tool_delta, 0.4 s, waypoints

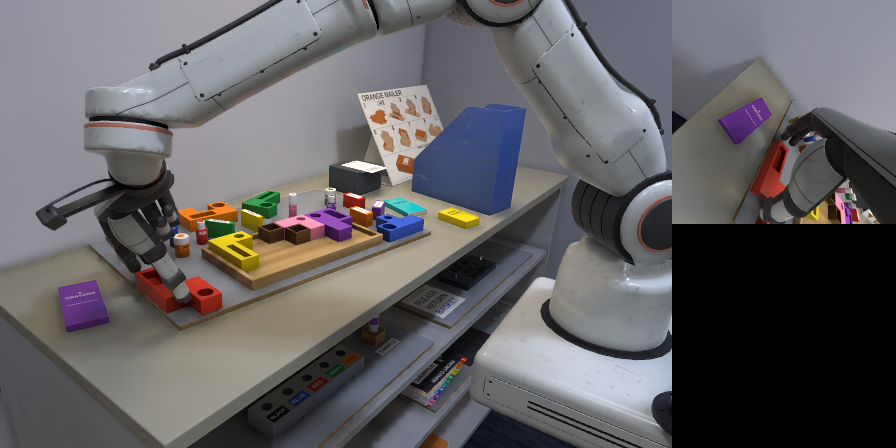R -256 357 691, 25 94 23, -68 1 73, 117, tips 21 -3 176, 34 135 178, 9 135 178, -14 57 93, -30 55 83. Base. Camera 1158, 1 36 93, 100 -3 0

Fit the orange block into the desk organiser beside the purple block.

R463518450493504480501t500500500i500500500m500500500r500500501l500501501 B500500500
